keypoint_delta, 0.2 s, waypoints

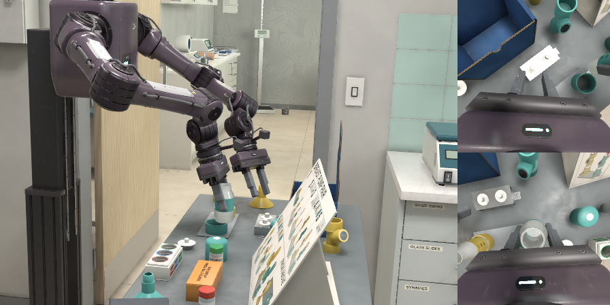R 6 508 1642, 32 94 -8, -24 1 -97, 49. L 106 514 1781, 32 86 -40, -78 0 -63, 34. Base. Camera 1471, 1 22 98, 100 -3 0

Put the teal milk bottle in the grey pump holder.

R473494517492500507511500514 L501500500 B500500500
